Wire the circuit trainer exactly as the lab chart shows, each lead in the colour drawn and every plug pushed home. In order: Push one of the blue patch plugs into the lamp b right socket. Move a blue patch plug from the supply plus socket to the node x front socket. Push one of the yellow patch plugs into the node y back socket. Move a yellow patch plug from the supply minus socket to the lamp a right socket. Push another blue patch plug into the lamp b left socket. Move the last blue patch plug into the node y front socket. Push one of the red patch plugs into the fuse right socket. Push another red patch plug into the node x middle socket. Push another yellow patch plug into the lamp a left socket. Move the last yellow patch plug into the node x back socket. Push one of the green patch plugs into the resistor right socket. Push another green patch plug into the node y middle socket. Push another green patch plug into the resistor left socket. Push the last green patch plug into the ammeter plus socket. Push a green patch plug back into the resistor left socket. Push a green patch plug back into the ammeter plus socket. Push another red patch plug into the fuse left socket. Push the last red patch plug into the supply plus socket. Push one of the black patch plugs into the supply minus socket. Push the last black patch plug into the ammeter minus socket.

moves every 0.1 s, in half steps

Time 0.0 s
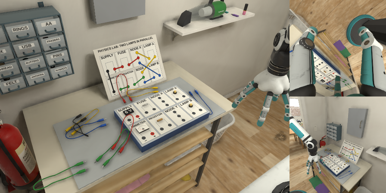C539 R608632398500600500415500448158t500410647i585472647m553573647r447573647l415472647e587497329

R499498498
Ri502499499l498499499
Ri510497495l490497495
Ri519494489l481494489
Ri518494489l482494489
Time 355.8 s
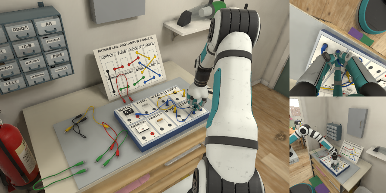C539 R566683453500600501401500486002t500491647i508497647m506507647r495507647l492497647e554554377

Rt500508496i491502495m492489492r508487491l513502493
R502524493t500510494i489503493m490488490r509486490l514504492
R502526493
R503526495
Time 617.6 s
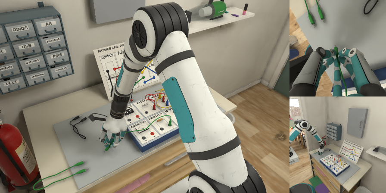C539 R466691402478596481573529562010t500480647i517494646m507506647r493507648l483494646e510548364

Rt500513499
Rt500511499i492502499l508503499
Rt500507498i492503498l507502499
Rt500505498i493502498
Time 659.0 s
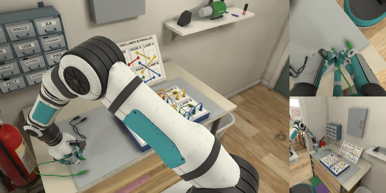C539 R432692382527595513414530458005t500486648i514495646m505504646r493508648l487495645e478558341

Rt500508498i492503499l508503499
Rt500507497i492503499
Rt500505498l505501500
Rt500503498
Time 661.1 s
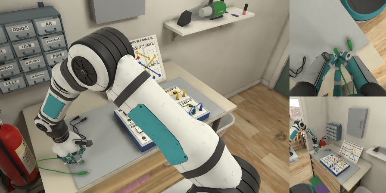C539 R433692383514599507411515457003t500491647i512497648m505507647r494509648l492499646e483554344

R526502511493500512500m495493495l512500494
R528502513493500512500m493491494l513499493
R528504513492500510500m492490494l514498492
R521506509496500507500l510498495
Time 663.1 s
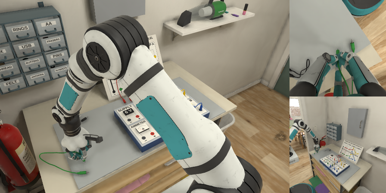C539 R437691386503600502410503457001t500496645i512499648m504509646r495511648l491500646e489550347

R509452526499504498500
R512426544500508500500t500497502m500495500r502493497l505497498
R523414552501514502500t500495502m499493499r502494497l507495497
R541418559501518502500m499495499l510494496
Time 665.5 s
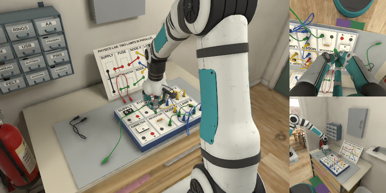C539 R513657425500600500403500522003t500491647i512496648m505507647r494509647l491497647e533530349

R557564497499510498500
R532564497499508498500
R513556496
R503538497
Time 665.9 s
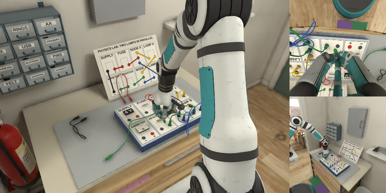C539 R523672425500600499405500530003t500492647i512496648m505507647r494509647l491497647e535535357

R499518498
hold
hold
hold
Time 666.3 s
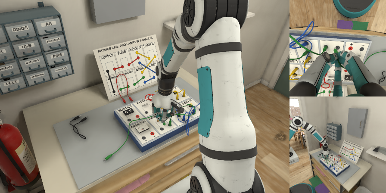C539 R523674425500600500405500530003t500492647i512496648m505507647r494509647l491496647e535536358

R495504497
R491510496
R486516495
R487516497
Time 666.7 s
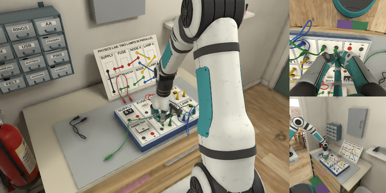C539 R521677424500600500404500530003t500492647i512496648m505507647r494509647l491497647e533537359

R491510498
R498504499
hold
hold
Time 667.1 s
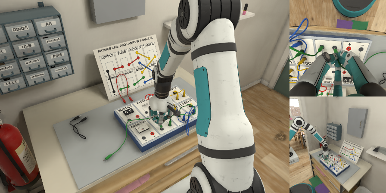C539 R520678424500600500404500530003t500492647i512496648m505507647r494509647l491497647e533538360

hold
hold
hold
hold
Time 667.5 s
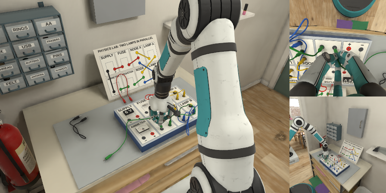C539 R520678424500600500404500530003t500492647i512496648m505507647r494509647l491497647e533538360

hold
R500502500
R498506501
R498506501
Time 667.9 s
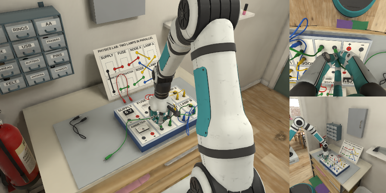C539 R520679425500600500404500530003t500492647i512496648m505507647r494509647l491497647e532538361

R500504500
R500502500
R500502500
R500504500
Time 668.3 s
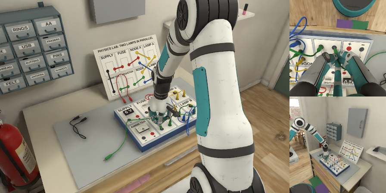C539 R519680425500600500404500530003t500492647i512496648m505507647r494509647l491497647e532539362

R500504500
R502504499
R504506499
R510506497
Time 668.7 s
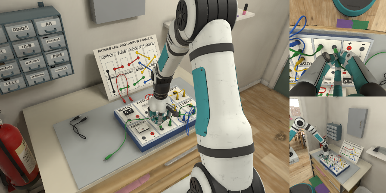C539 R519680426500600500404500530003t500492647i512496648m505507647r494509647l491497647e532539362

R517506495m498497498
R523506494t500504497m496495496
R523508492500500500500t500505496m494493494r502495498l504501498
R515508494t500507495m493491492r504492496l506502496
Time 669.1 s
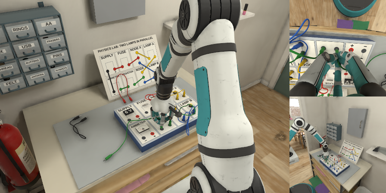C539 R522680425500600500404500530002t500492646i512496648m505507647r495508647l492497647e534539362

R507506496t500508495m492489492r506490495l508503495
Rm491488492r507488494l510504494
Rt500502499m498498499r502497498l502501499
Rt500504499m497497499r503496497l503502499
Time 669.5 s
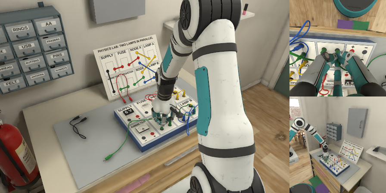C539 R523681425500600500404500530001t500491646i512496648m505506646r495507647l492496647e534539362

R503508497t500507498m496496498r505495495l504503497
R501514498t500506498m495495497r506494494l507505496
R501516498t500506497m494493495r507492493l509506494
R501518498t500507495m493491494r509489491l511506493
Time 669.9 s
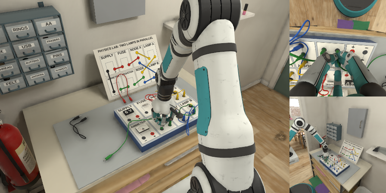C539 R523681425500600500404500530001t500492647i512497648m505507647r494508647l492497647e534539363

R503520497t500509494m492489492r510487490l513507491
R503520495
R501520496
R499516498t500502499m498498498r501497499l502501499
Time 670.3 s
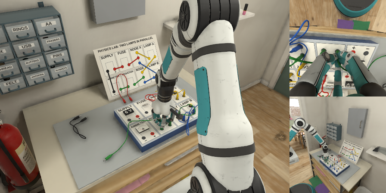C539 R523683425500600500404500530001t500492646i512496648m505507647r495508646l492497646e534540363

R499518496t500504498m497496497r502495498l503502499
R500520494t500506497m495494496r503493497l502501499
R502518493t500509496m494491495r505491496l505501498
R503518495t500511495i492502496m494490495l507502496
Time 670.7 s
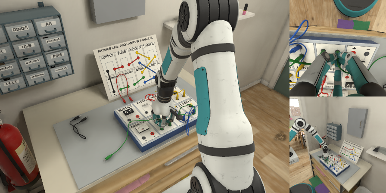C539 R523684425500600500404500530002t500491647i510497647m505508646r495507646l491497647e533540364

R503520497t500514493i488503494m495490495r506490495l510503495
R503520497t500516491i486504493m495489495r506489494l513504493
R501522498
Rt500504497i495501497m498496498r502497497l504501498
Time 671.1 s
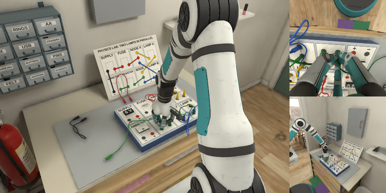C539 R523684425500600501404500530001t500491647i509497648m505508647r495507647l492498647e533540364

R501524496t500506495i492502494m497494495r501497497l506501496
Rt500508493i490502494m498493495l508502494
R501522496t500511492i487503492m497491494r503495495l509502494
Rt500513492i485503491m496489493r504493495l512502493
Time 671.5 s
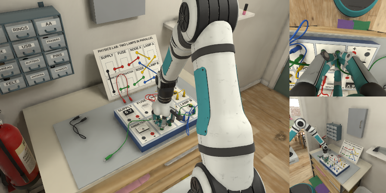C539 R523685425500600501404500530002t500492645i509497646m505508646r494507645l492498646e533541364

Rt500515492m495486492r506491494l514503492
hold
Rt500494501i508498501m505506501r495506501l492498501
Rt500489499
Ri508497501m505507501l492497501
Rt500488499i507497500m505507500r495506500l493497500
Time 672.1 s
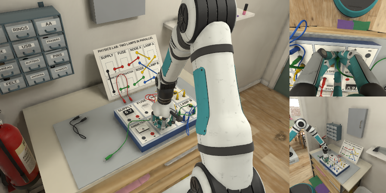C539 R523687425500600500404500530016t500483645i515496647m509513646r490512646l485496646e533542366

Rt500490500i508497500m505507500r495507500l493497500
R501496498t500495501i507497500m505506499r496507499l492497500
Rt500499502m504504501r497505501
Ri502499500m502502501
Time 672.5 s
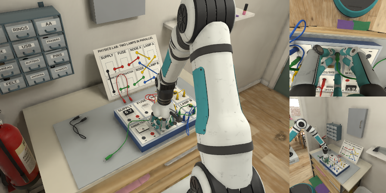C539 R523687425500600500404500530032t500475646i523493646m514519646r486519646l478493646e533542366

Rl499500500
hold
hold
R501472498t500499500
R501446498
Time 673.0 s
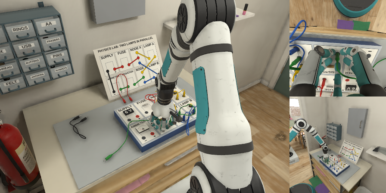C539 R523685425500600500404500530033t500476646i523492646m515520647r485520647l476493646e533541364

R501438498
R501442498
R500444500
R500442500
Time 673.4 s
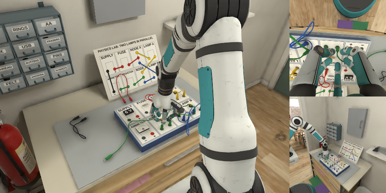C539 R523672424500600500404500530034t500475646i523492646m515520647r485520647l476493646e535535356

R500434500
R502424499
R502420499
R502418499
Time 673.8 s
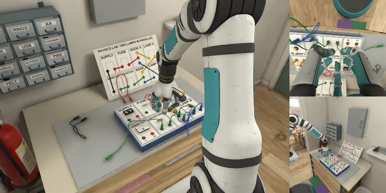C539 R523657425500600500404500530034t500475646i523492646m515520647r485520647l476493646e536529347

R502420499
R501426498
R501454498
R500482500
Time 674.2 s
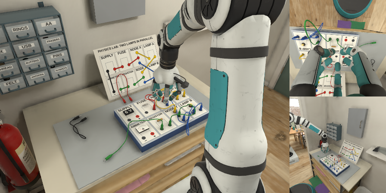C539 R523643424500600500404500530034t500475646i523492646m515520647r485520647l476493646e538525340

hold
hold
hold
hold
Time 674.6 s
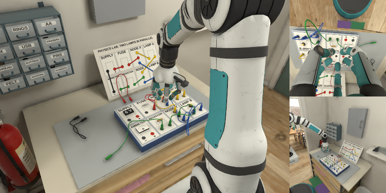C539 R523643425500600500404500530034t500475646i523492646m515520647r485520647l476493646e538525340

R486498487t500501493i563480500m501501486r499501486l438479500
R469498477t500498488i585473487l416472487
R460498476
R460500476r499502496
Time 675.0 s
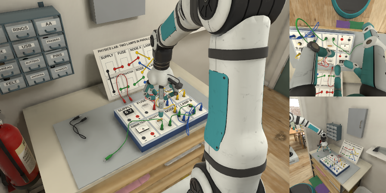C539 R516642421500600500404500530035t500474635i601468639m515520633r485520633l400467639e536525338

R460500476t500499498l486496490
R464498477t500500499i509497492l492497493
R479498485l494498495
R494498493t500500499i505498496l496499497
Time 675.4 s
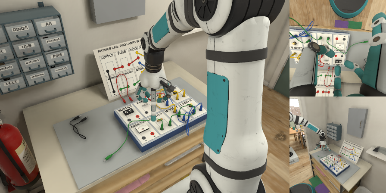C539 R510643417501600500404500530036t500474634i611464630m516521633r485521632l389464630e535524336

Rt500500499
Rl499500499
Ri501499498l501500500
Ri494502505l510503508
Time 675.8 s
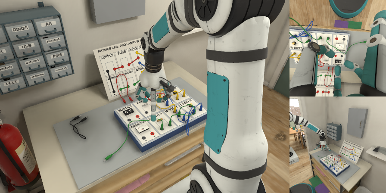C539 R510643417500600500404500530036t500474633i613463629m516521633r485521632l389464630e535524336

Ri484505513l516505512
Ri488504510l516505511
Ri484505511l517506510
Ri483506510l518506509
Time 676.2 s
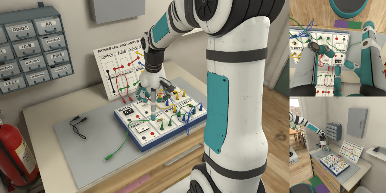C539 R510643417500600500404500530036t500474633i595469643m516521633r485521632l408470643e535524336

Ri482506509l518506508
Ri482506508l518506506
Ri481506506l519506505
Ri483506505l519506504
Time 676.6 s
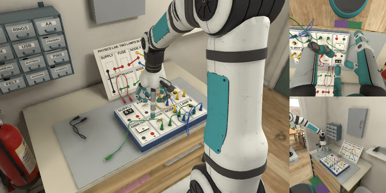C539 R510643417500600500404500530036t500474633i573476653m516521633r485521632l429477651e535524336

Ri487504503l519506503
Ri489503501l519506501
Rl518506500
R497498497500502500500i493502500l514505499
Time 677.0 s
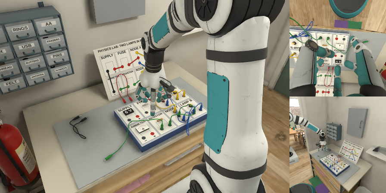C539 R510643417500600500405500530036t500474633i559480655m516521633r485521632l451484653e535524336

R477498486499512502500i493503500l511503498
R453500472497524503500i492503500l508502498
R430500457495540504500i493502499l506502497
R416498451493554504500i494502499l506502497
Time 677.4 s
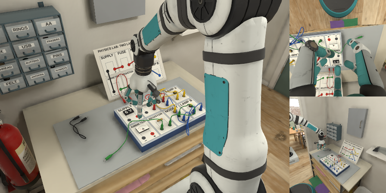C539 R498643411498600497414500550036t500474633i551483654m516521633r485521632l461487650e532524334

R413498449493564504500i495502499l505502497
R416498451491570505500i495502498l505502497
R419502454489572505500i495502498l503501498
R424508459487572506500i495502498
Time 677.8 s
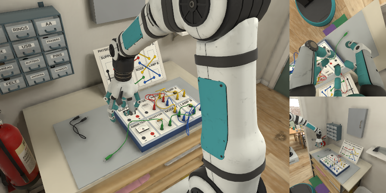C539 R479643400493600493450503586036t500474633i545486652m516521633r485521632l467489647e528524333

R431524461487572504500i494502498
R440540465486570502500i494502498
R455558473484570500500i494501497
R470574481484570500500i495501497
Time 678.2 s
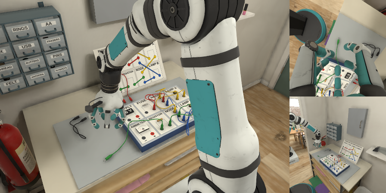C539 R467653394488598487500513599036t500474633i538488650m516521633r485521632l467489646e522527337

R485586492483570498500i495501497
R497592497483570498500i496501498
R502600499483570498500
R504606499482564497500
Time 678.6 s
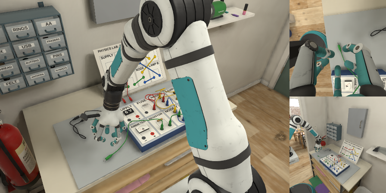C539 R465674393482597482549525584036t500474633i533489647m516521633r485521632l467489646e515534348

R504600499484552496500
R504588499489540497500
R504572501496522499500
R504556501
